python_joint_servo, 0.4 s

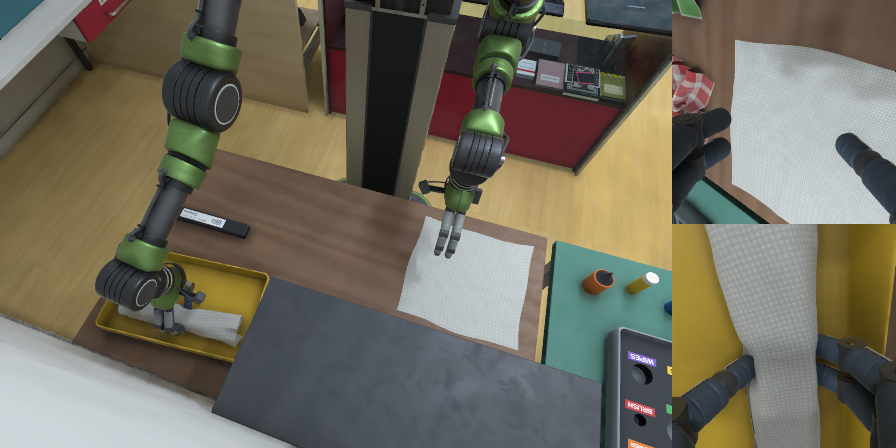R joints 8 37 34 -5 -96 -11, 630 -302 29, 25 2 -97, 97 5 25, 36, tips 0 -27 145, 12 26 147, -12 26 147. L joints -2 -32 124 0 -100 2, 319 216 102, 53 0 -85, -85 0 -53, 74, tips 0 46 145, 12 -45 147, -12 -46 146. Torso joints 749. Base. Camera 763 120 902, -45 -16 -88, -29 96 -2
right.servo_j([0.144, 0.645, 0.588, -0.079, -1.668, -0.184])
right.gripper.move(0.036)
right.move_thumb(0.000, -0.027, 0.145)
right.move_index(0.012, 0.026, 0.147)
right.move_middle(-0.012, 0.026, 0.147)
left.servo_j([-0.031, -0.554, 2.168, 0.000, -1.749, 0.030])
left.gripper.move(0.074)
left.move_thumb(0.000, 0.046, 0.145)
left.move_index(0.012, -0.045, 0.147)
left.move_middle(-0.012, -0.046, 0.146)
torso.move(0.749)
base.move(0.000, 0.000, 0.000)

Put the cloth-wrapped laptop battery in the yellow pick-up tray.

right.servo_j([0.144, 0.637, 0.601, -0.079, -1.673, -0.185])
right.gripper.move(0.043)
right.move_thumb(0.000, -0.031, 0.146)
right.move_index(0.012, 0.029, 0.146)
right.move_middle(-0.012, 0.030, 0.146)
left.gripper.move(0.075)
